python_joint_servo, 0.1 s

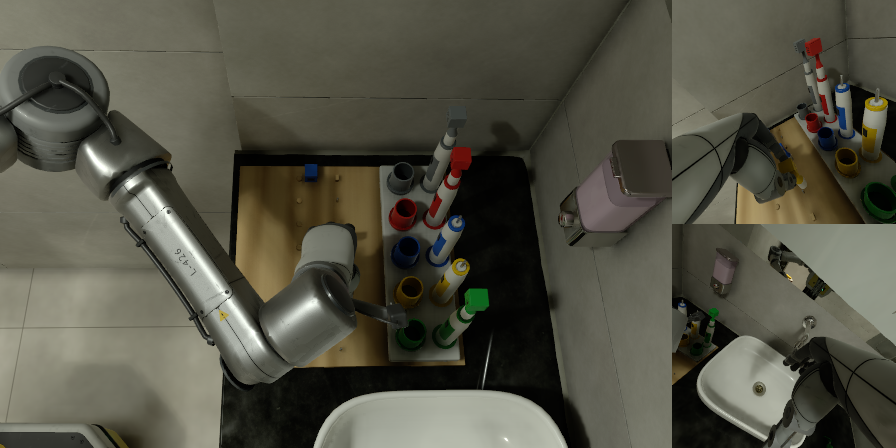R joints 92 31 -60 91 -120 95 -106, 619 61 389, 0 0 -100, 100 0 0, 104, tips 9 -10 133, 25 112 135, 7 113 135, -11 113 131. L joints 52 54 -66 96 41 -103 146, 675 400 124, 18 0 -98, 2 -100 0, 6, tips 16 -35 134, 17 -65 135, 7 -49 68, -12 -47 60. Torso joints 847. Camera 622 135 926, 4 39 -92, 100 0 5
right.servo_j([1.610, 0.540, -1.054, 1.594, -2.096, 1.653, -1.844])
right.gripper.move(0.104)
right.move_thumb(0.009, -0.010, 0.133)
right.move_index(0.025, 0.112, 0.135)
right.move_middle(0.007, 0.113, 0.135)
right.move_ring(-0.011, 0.113, 0.131)
left.servo_j([0.900, 0.947, -1.155, 1.681, 0.721, -1.792, 2.542])
left.gripper.move(0.006)
left.move_thumb(0.016, -0.035, 0.134)
left.move_index(0.017, -0.065, 0.135)
left.move_middle(0.007, -0.049, 0.068)
left.move_ring(-0.012, -0.047, 0.060)
torso.move(0.847)

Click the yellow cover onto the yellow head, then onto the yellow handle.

right.servo_j([1.609, 0.540, -1.054, 1.594, -2.096, 1.653, -1.844])
left.servo_j([0.975, 0.927, -1.135, 1.609, 0.755, -1.816, 2.474])
left.gripper.move(0.000)
left.move_thumb(0.020, -0.071, 0.116)
left.move_index(0.024, -0.029, 0.116)
left.move_middle(0.007, -0.048, 0.068)
left.move_ring(-0.011, -0.046, 0.060)
